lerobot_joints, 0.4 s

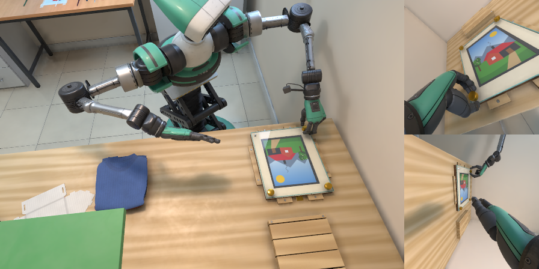R joints 109 103 -78 133 -74 41 110, 497 -293 190, 76 -12 -64, 17 99 1, 30, tips 55 104 74, 27 144 97, 5 153 102, -18 145 97, -40 123 85. L joints 118 63 -108 107 79 -48 24, 589 216 38, -1 2 -100, -91 42 2, 27, tips 16 -26 124, 24 -67 125, 5 -68 126, -10 -43 56, -22 -42 51. Torso joints 133. Base. Camera 877 -461 922, -49 28 -82, 58 82 -6
{"right_j1.pos": 108.5, "right_j2.pos": 103.3, "right_j3.pos": -78.5, "right_j4.pos": 132.9, "right_j5.pos": -74.4, "right_j6.pos": 41.2, "right_j7.pos": 110.2, "right_grip.pos": 31, "right_thumb_x.pos": 55.3, "right_thumb_y.pos": 103.6, "right_thumb_z.pos": 74.2, "right_index_x.pos": 27.0, "right_index_y.pos": 143.6, "right_index_z.pos": 96.7, "right_middle_x.pos": 4.6, "right_middle_y.pos": 153.5, "right_middle_z.pos": 102.2, "right_ring_x.pos": -17.6, "right_ring_y.pos": 144.9, "right_ring_z.pos": 97.5, "right_little_x.pos": -39.7, "right_little_y.pos": 122.6, "right_little_z.pos": 85.5, "left_j1.pos": 118.5, "left_j2.pos": 63.1, "left_j3.pos": -108.3, "left_j4.pos": 106.9, "left_j5.pos": 78.6, "left_j6.pos": -47.9, "left_j7.pos": 24.4, "left_grip.pos": 28, "left_thumb_x.pos": 16.2, "left_thumb_y.pos": -26.1, "left_thumb_z.pos": 124.3, "left_index_x.pos": 24.4, "left_index_y.pos": -67.1, "left_index_z.pos": 125.1, "left_middle_x.pos": 5.4, "left_middle_y.pos": -68.3, "left_middle_z.pos": 125.6, "left_ring_x.pos": -9.7, "left_ring_y.pos": -42.5, "left_ring_z.pos": 56.0, "left_little_x.pos": -22.0, "left_little_y.pos": -41.8, "left_little_z.pos": 51.3, "t1.pos": 133.5, "forward.pos": 0.0, "left.pos": 0.0, "turn_left.pos": 0.0}

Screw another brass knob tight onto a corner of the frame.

{"right_j1.pos": 108.5, "right_j2.pos": 103.3, "right_j3.pos": -78.5, "right_j4.pos": 132.8, "right_j5.pos": -74.4, "right_j6.pos": 41.1, "right_j7.pos": 110.1, "right_grip.pos": 31, "right_thumb_x.pos": 54.9, "right_thumb_y.pos": 103.9, "right_thumb_z.pos": 74.3, "right_index_x.pos": 27.1, "right_index_y.pos": 143.7, "right_index_z.pos": 96.7, "right_middle_x.pos": 4.7, "right_middle_y.pos": 153.5, "right_middle_z.pos": 102.3, "right_ring_x.pos": -17.4, "right_ring_y.pos": 144.4, "right_ring_z.pos": 97.8, "right_little_x.pos": -39.9, "right_little_y.pos": 123.4, "right_little_z.pos": 84.6, "left_j1.pos": 117.2, "left_j2.pos": 52.6, "left_j3.pos": -106.5, "left_j4.pos": 109.9, "left_j5.pos": 56.6, "left_j6.pos": -77.3, "left_j7.pos": 87.5, "left_grip.pos": 29, "left_thumb_x.pos": 15.2, "left_thumb_y.pos": -25.4, "left_thumb_z.pos": 124.3, "left_index_x.pos": 23.4, "left_index_y.pos": -68.1, "left_index_z.pos": 125.0, "left_middle_x.pos": 6.4, "left_middle_y.pos": -69.3, "left_middle_z.pos": 125.6, "left_ring_x.pos": -9.7, "left_ring_y.pos": -40.5, "left_ring_z.pos": 63.5, "left_little_x.pos": -20.9, "left_little_y.pos": -37.7, "left_little_z.pos": 57.6, "t1.pos": 133.5, "forward.pos": 0.0, "left.pos": 0.0, "turn_left.pos": 0.0}
